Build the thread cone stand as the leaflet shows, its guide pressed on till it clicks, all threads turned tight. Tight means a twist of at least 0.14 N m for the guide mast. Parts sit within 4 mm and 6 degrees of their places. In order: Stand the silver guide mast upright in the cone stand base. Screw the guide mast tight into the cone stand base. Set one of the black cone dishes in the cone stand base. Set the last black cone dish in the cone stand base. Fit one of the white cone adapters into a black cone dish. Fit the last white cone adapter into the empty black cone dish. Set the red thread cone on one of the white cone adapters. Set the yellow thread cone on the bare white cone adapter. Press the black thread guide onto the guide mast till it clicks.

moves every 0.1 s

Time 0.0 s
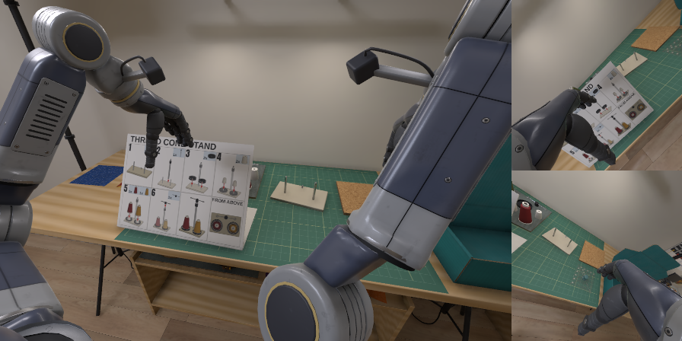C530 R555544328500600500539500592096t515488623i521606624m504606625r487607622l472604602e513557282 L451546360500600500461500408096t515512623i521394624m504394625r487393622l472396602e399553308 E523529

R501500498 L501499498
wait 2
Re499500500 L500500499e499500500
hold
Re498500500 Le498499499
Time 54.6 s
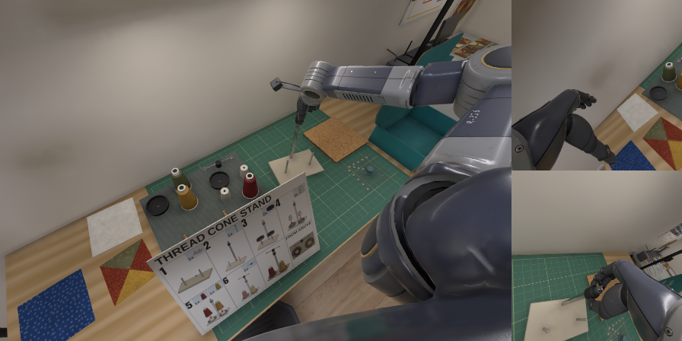C555 R536624398500600499528501596017t514529624i524565625m506558625r490540559l479540553e588545324 L370590291500600500539500408096t515512623i521394624m504394625r487393622l472396602e379585204 E477554

R500499501500549500500t502510498r500501498l500501498e462502526
R499499501500550500500t503512497
R499499501500550499500r500501499l500501499
R500499501500550500500t506512497l500501499e458514519
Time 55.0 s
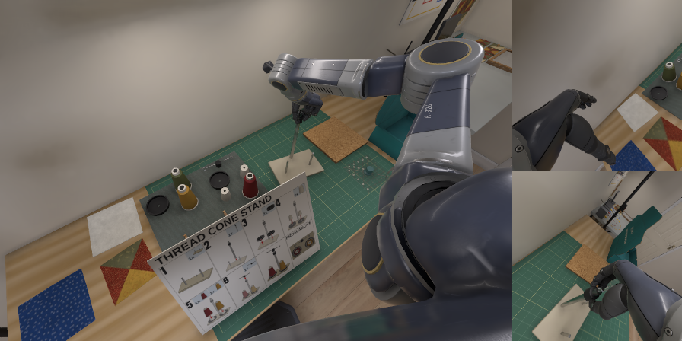C555 R536624398500600500581500559016t511529624i523563625m506557624r490541557l478541552e572548334 L370590291500600500539500408096t515512623i521394624m504394625r487393622l472396602e379585205 E477554

R501499501500550500500r499501499
R501500501500546500500t507512497r499501499
R502500500500536500500r499501499
R503499500500524500500t508512497r500502499e476508505
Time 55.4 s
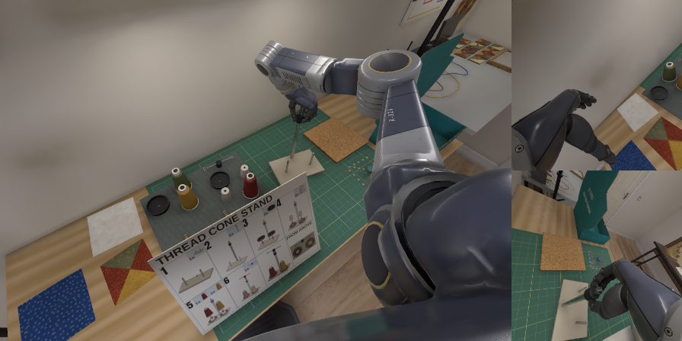C555 R536624398500600500600500494016t511529624i523563625m506558624r490542556l478542551e556555339 L371590291500600500539500408096t515512623i521394624m504394625r487393622l472396602e380585204 E477554

R503499501500512500500
R504500502500504501500
hold
hold
R504499503t505507499i500498500m500499500
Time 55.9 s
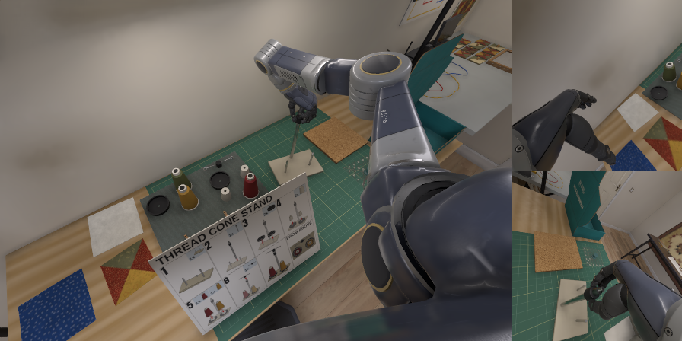C555 R536624398500600500599500487016t512529624i523563625m506558624r490543556l478542551e553556340 L371590291500600500539500408096t515512623i521394624m504394625r487393622l472396602e380585204 E477554

R504499504500498500500t501501500i500499500m500499500
R504499504500489500500t500499500i500501500m500501500
R503500503500478501500t501498500i500503500m500503500
R503500502500466501500t502498500i500505500m500504500e529485493
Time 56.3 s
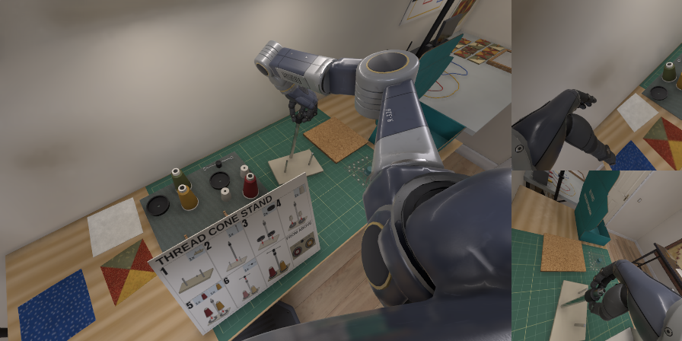C555 R536624399501600500600499504021t510525624i523564625m506559625r490543556l478542551e557555339 L371590291500600500539500408096t515512623i521394624m504394625r487393622l472396602e380585204 E477554

R502500500500456501500t503496500i500507500m500509500r500499501l500499501
R502500498500452501500t504497499i500505500m500510500r500499502e541483485
R501500498499451501500t504499499r500498506l501498505
R501500498499450501500t504500499r500499504l501499504e539490480
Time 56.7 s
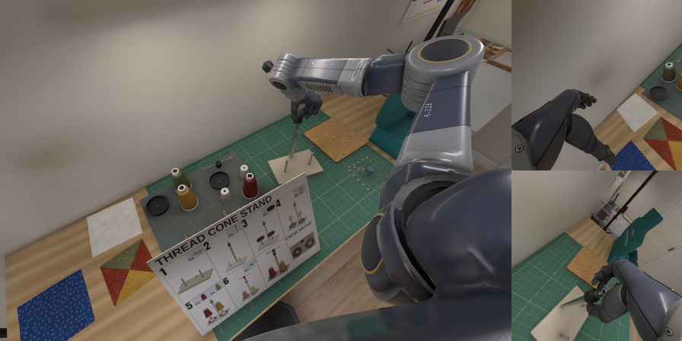C555 R536624399501600500574500567033t514521624i523570625m506569625r490542558l478541552e573547333 L371590291500600500539500408096t515512623i521394624m504394625r487393622l472396602e379585204 E477554

R500500498500450501500t501501500r500498507l501499506
R500500498500450501500t500502501m501500501r500499505e536497476
R500500499500452501500l500499504
R500499499500458501500r500500502l500500502e522499482
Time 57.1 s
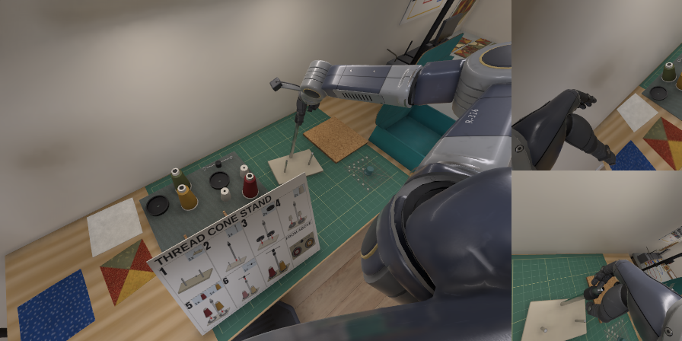C555 R536624399501600499517501598033t515522624i523570625m506571625r490540565l479540558e589545323 L370590291500600500539500408096t515512623i521394624m504394625r487393622l472396602e379585204 E477554

R500499499500464501500l500500501
R501498500501468501500t500504500i500497500m500496500e513508489
R500499499501469501500t500506500i500495500m500494500
R500498500500470501500m500494500
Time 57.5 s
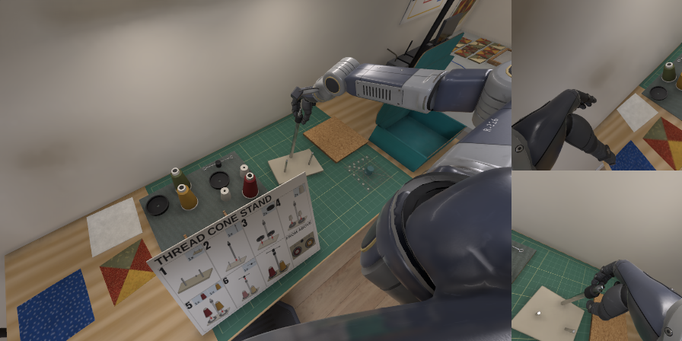C555 R536623399501600500459500591026t515526625i523568625m507567626r490540566l478539559e595548318 L371589291500600500539500408096t515512623i521394624m504394625r487393622l472396602e379585204 E477554

R501499500500470501500t500505500i500495500m500494500e505540497
R501500499500471501500t500505500i501500500m500494500
R501500498500474500500t499500500m500494500
R500500498501482500500t500503499i500496499m500498499
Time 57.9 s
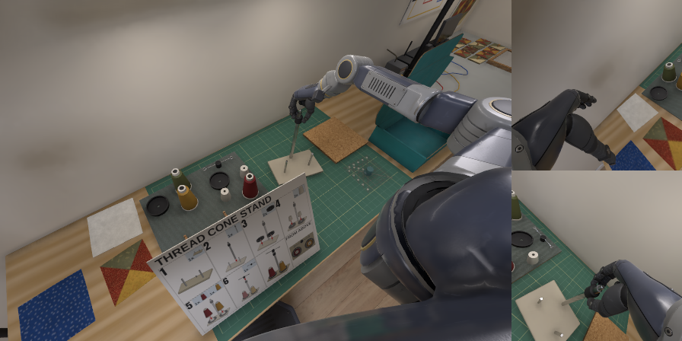C555 R536624399500600500425500566019t515530625i524568626m507562626r490540566l478539559e595563317 L370590291500600500539500408096t515512623i521394624m504394625r487393622l472396602e379585204 E477554

R500500498500492500500t500506498i499492498m500497498r500500499l500500499
R500500497500505499500t501511497i499492498m499496497r500500497l501500497
R500499497500517499500t501511496i499492498m499495497
R501499497500524500500t501511497r500500497
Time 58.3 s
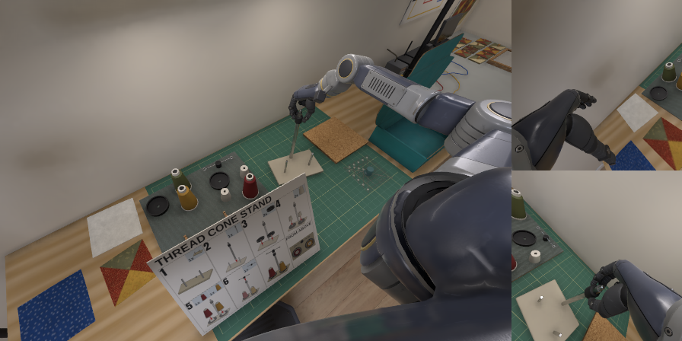C555 R536624399500600500428501570017t514532624i524566625m506561625r490540563l479539557e596562316 L371590290500600500539500408096t515512623i521394624m504394625r487393622l472396602e379585203 E477554

R501499498500528500500t503510497m500495498r500500497l501500498
R500499498501530499500l501500498e495467506
R500499499501530499500r500500497l500500498e489461509
R500499499500530500500m500497499r500500497l500500498
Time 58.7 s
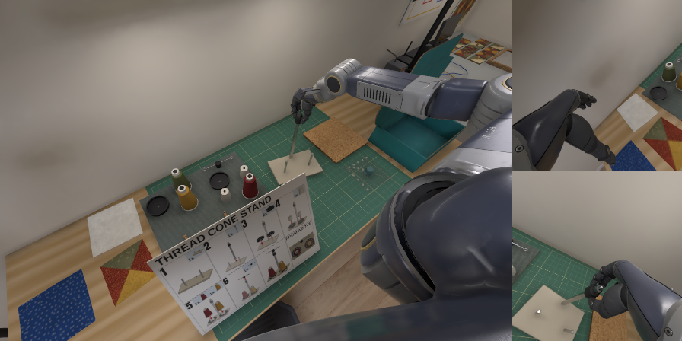C555 R536624399501600500464501593016t514532624i525566625m506560624r490540561l479539555e595549318 L370590291500600500539500408096t515512623i521394624m504394625r487393622l472396602e379585204 E477554

R500499499500531500500t502509498m500498500l500500498
R500499499500533500500t502507498i498494499m500499500r500501498l500501498e482488514
R500499500500539500500t502509498r500501498l500501498
R500499500500546500500t503510497m500498499e469499523
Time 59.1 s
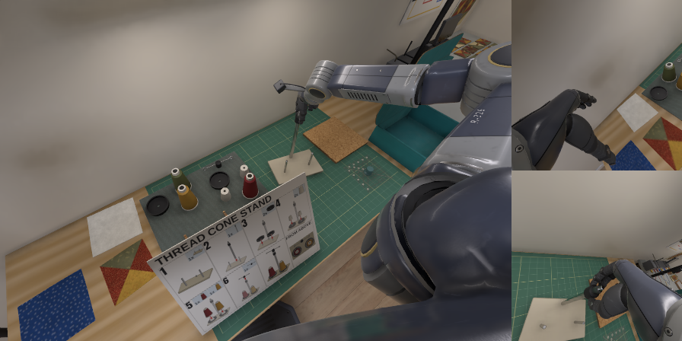C555 R536624399500600499515501599017t514530624i524565626m506559625r490541558l479540552e587544324 L370590291500600500539500408096t515512623i521394624m504394625r487393622l472396602e379585204 E477554

R500499501501549500500t503512497i499494498r499501499l500501499
R500499501501550499500e459506525
R500499501500550499500t505513497m500498499r499501499l500501499
R501499502500550500500t507513497i500497499r500502499e456515521
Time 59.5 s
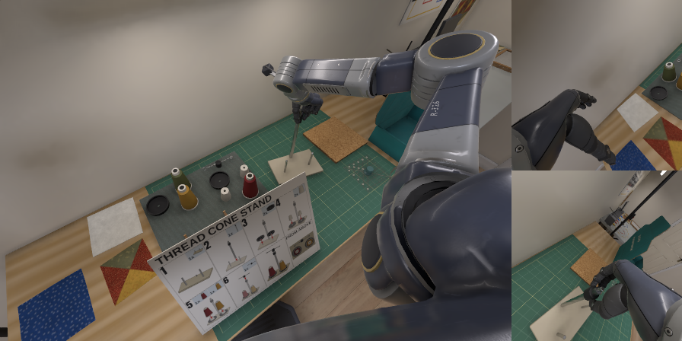C555 R536624399500600500578500562015t511530624i523563625m506558624r490541557l478541551e571546334 L370590291500600500539500408096t515512623i521394624m504394625r487393622l472396602e379585205 E477554

R501499501500550500500t508513497
R502499501499547500500
R503500501499538500500t509513496i499497499e463515509
R504500501500527500500t507509498i499498500
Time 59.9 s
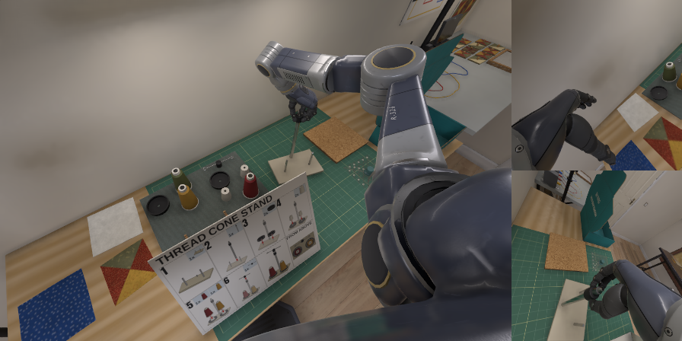C555 R536624399500600499600500500015t511530624i524563625m506558624r490543556l478542551e555553339 L371590291500600500539500408096t515512623i521394624m504394625r487393622l472396602e380585204 E477554

R504499501500514500500t502503500i500499500m500499500
R505499502500502500500t500499500i500501500m500501500
R505500502500489500500t500498500i501502500m500503500
R504500501500477500500t501498500i500504500m500504500
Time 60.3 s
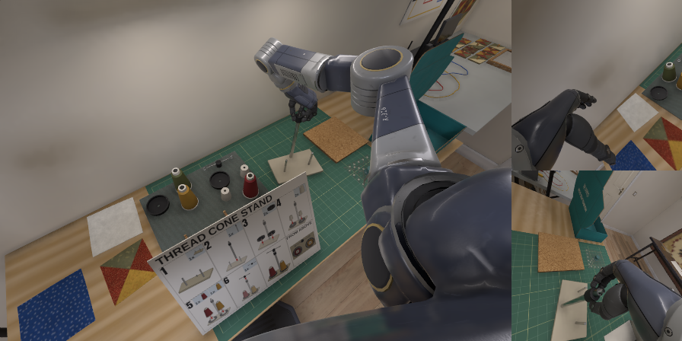C555 R536624399500600500600500495020t509526625i524564625m506559624r490543556l478542551e554553340 L371590291500600500539500408096t515512623i521394624m504394625r487393622l472396602e379585204 E477554

R503500500500465501500t503498500i500505500m500506500e530485493
R502500499500455501500t505497500i500505500m500509501r500500503l500499501
R502500498500451500500t506498499i500503500r500499504l500498505e540483485
R501500498500451500500t505499499m500505501r500498507l500499504
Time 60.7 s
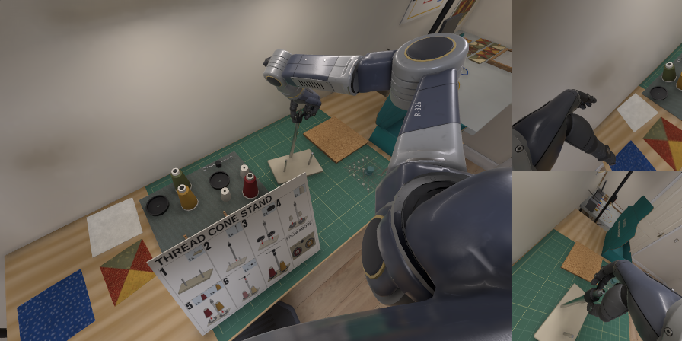C555 R536624399501600500584499555031t513522625i524570625m506568625r490543558l478540552e569546335 L371590290500600500539500408096t515512623i521394624m504394625r487393622l472396602e379585204 E477554

R500500498499451501500t502501499r500499504l501499506e538489480
R500500498499450501500t500501500r500500503
R501500498500450501500m500501500r500500502l501499504e536497476
R500499499500452501500r500500502l500500502
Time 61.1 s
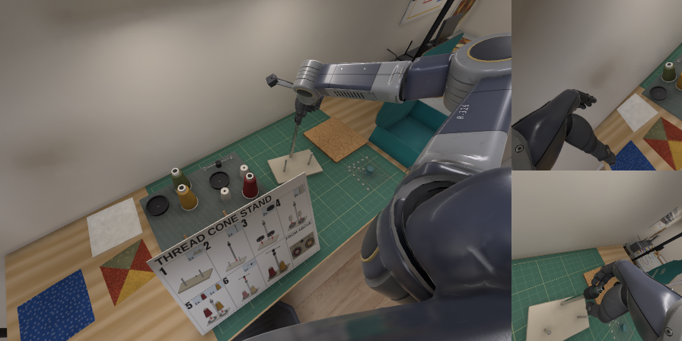C555 R536624399501600499524501597032t515523624i524570625m506570625r490542563l479539558e585543325 L371590291500600500539500408096t515512623i521394624m504394625r487393622l472396602e379585204 E477554

R500499499500459501500e520499484
R501499499500466501500r500499501l500500501
R501499500501469501500t500502500i500498500m500497500r500499502
R500499500501470501500t500504500i500496500m500495500
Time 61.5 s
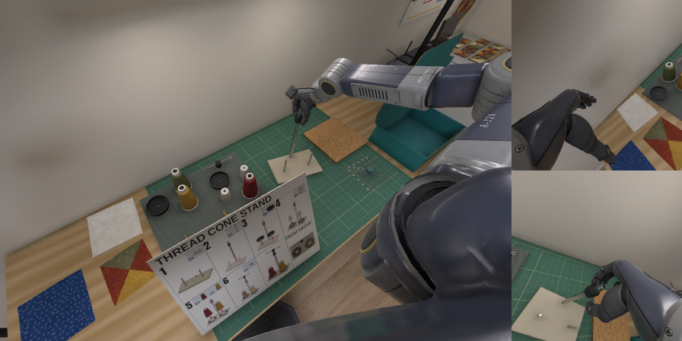C555 R536624399501600499469501595031t515523624i524570625m506570625r490541565l479539560e593545319 L370590291500600500539500408096t515512623i521394624m504394625r487393622l472396602e379585204 E477554

R501499500501470501500
R501499499500470500500t500504500i500501500m500495500e507544494
R501499498500471500500t500503500m500495500e501546497
R501500498500474500500t500503500m500495500
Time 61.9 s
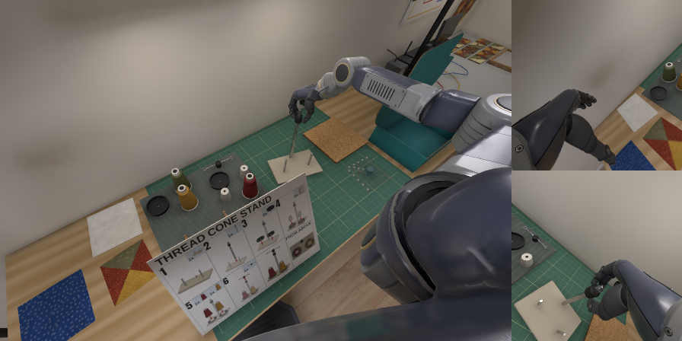C555 R536624399500600500431500573024t515528624i524569625m506564625r490540566l479539560e596562316 L370590291500600500539500408096t515512623i521394624m504394625r487393622l472396602e379585204 E477554

R500500498500482500500t500503500m501500500
R500500498t500503500
R500500497500505500500t500503500
R500499497500516499500t499503500m500501500
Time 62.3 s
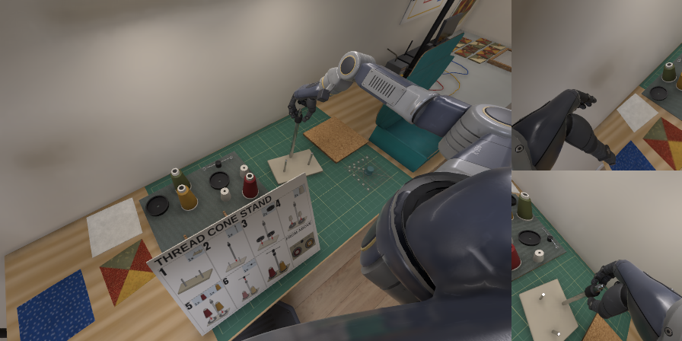C555 R536624399500600500423500564021t516531624i524570625m507565626r490540566l479539560e595566317 L371590290500600500539500408096t515512623i521394624m504394625r487393622l472396602e379585203 E477554

R500499498500524499500t499503500
R500500498501529500500t500503500
R500500499501531500500t501499500m500498499e497465504 Le500500501
R500499499500531500500t501503499i499497500m500496499r500500499l500500499
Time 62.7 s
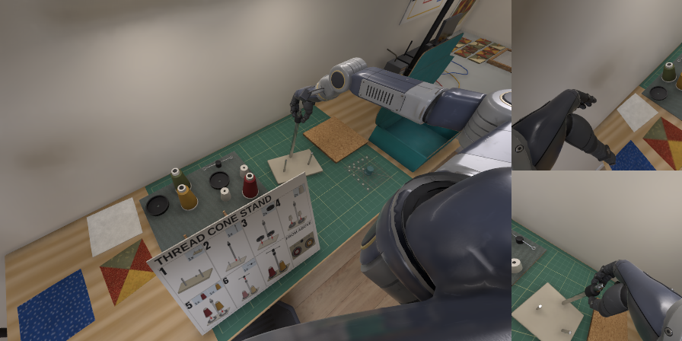C555 R536624399500600500455500589020t514533624i524570625m506565626r490540566l479539560e596555317 L370590291500600500539500408096t515512623i521394624m504394625r487393622l472396602e379585204 E477554

R499499499500531500500t502508498i499495499m500495498r500500497l501500497
R499500499500532500500t501510497i499495499m500495498e485485513
R499499499500535500500r500500497
R499499500500541500500t503510497i500495499r500500497l501500497e474495521
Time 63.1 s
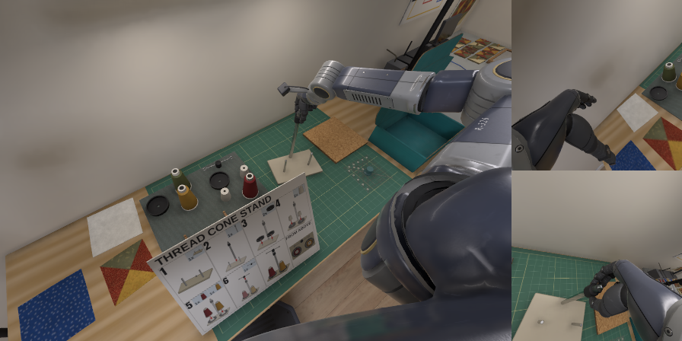C555 R536625399500600499503501600015t513534624i523568625m506560624r490540563l479539557e591548322 L370590291500600500539500408096t515512623i521394624m504394625r487393622l472396602e379585204 E477554

R499499501500547500500
R499498501501549500500t505509498m500499500r500500497e461503527
R498499501500549500500t506509497r500500497l500500498
R498499501500550500500i500499500l500500498
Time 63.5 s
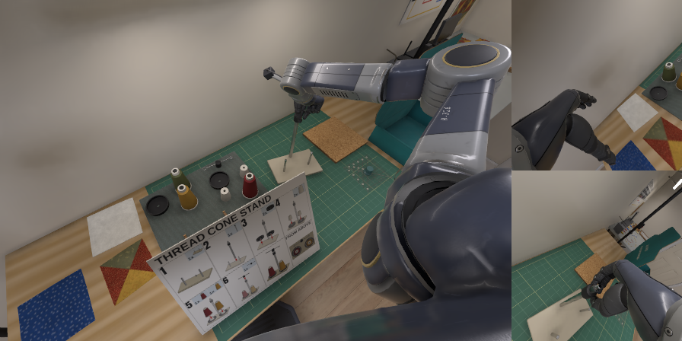C555 R536624399500600500568500573010t511537623i523564624m506559623r490540560l479539554e576549332 L370590291500600500539500408096t515512623i521394624m504394625r487393622l472396602e379585205 E477554

R498499500500550500500t504508498i500498500m500498500r500501497l500500498e454513521
R499499500499550500500l500501498
R500498500499546500500
R500499499499533500500t505505499i500498500m500499500r499501499l500501499
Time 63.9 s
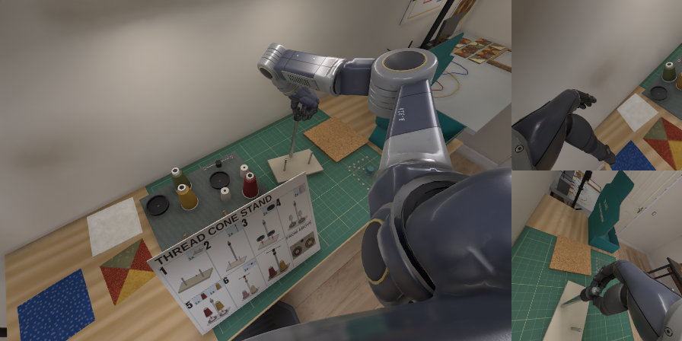C555 R536623399500600500600500509003t510541622i523563624m506557623r491541557l479540552e559555339 L371589291500600500539500408096t515512623i521394624m504394625r487393622l472396602e379585204 E477554

R501500499500515500500t506505499m500498500r499501499l500501499
R501500500500504500500r499501499
Ri500499500r500502499l500501499
Rt505504499i499499499m499498499
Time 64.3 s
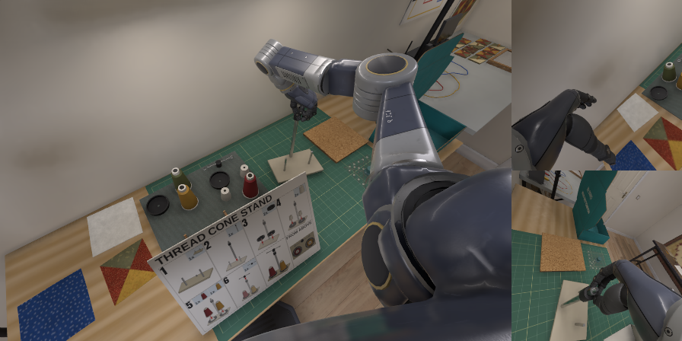C555 R536624399500600500600500496001t511543621i523561624m506556624r490542556l478541551e555556340 L371589291500600500539500408096t515512623i521394624m504394625r487393622l472396602e379585204 E477554

R502500501t505505499l500501500
R501500500500500500500i500499500
hold
hold
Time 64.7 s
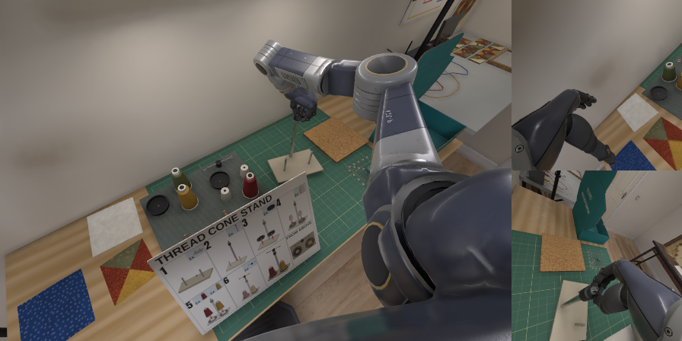C555 R536624399501600500600499496000t510544622i523560624m506555623r490543556l478542551e555556340 L371590291500600500539500408096t515512623i521394624m504394625r487393622l472396602e379585204 E477554

Ri500499500m500498500
hold
hold
Rt506505499
Rm500498499
Ri500499500
Rm500497499
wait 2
R502500500t506506499
R503500499
R503500498
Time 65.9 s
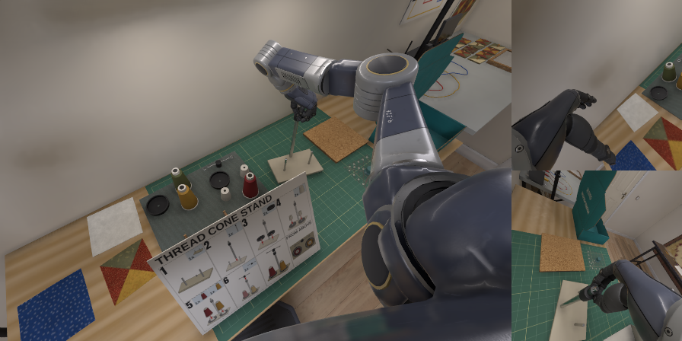C555 R536624398501600500600499496000t510544622i523558624m506555624r490543556l478542551e555556340 L371590291500600500539500408096t515512623i521394624m504394625r487393622l472396602e379585204 E477554

R503500497i500499500m500496499
R504500496
R504500497t506506498i500498499
R503500497
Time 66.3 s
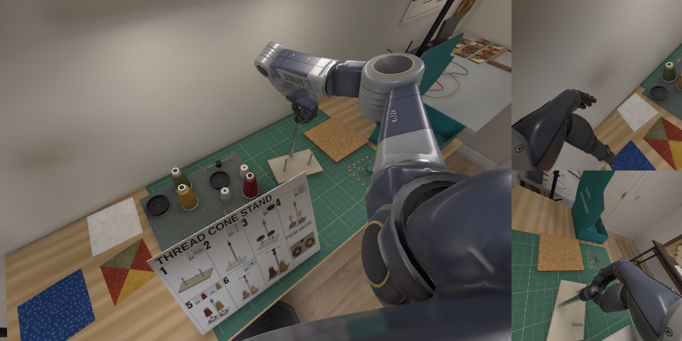C555 R536624397501600501600499496000t510544622i523558624m506555625r490543556l478542551e557556339 L371590291500600500539500408096t515512623i521394624m504394625r487393622l472396602e379585204 E477554

R503499497t506507498m500496498
R503493498
R503486498
R502481497
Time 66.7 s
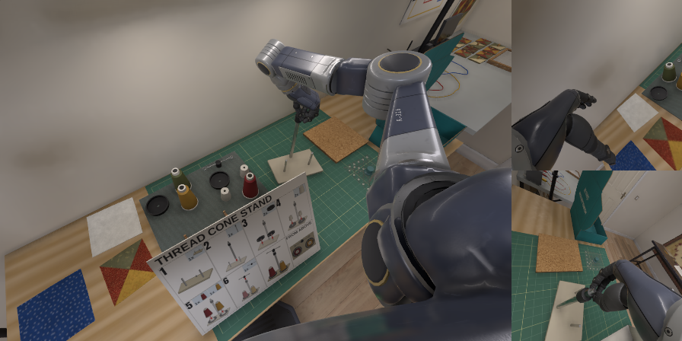C555 R537622395501600501600499496000t513545622i523557623m506555625r490543556l478542551e559554338 L371590291500600500539500408096t515512623i521394624m504394625r487393622l472396602e379585204 E477554

R500479497
R500482497
R501491498t500497502i500501502m500497501r500497510l501497509
hold
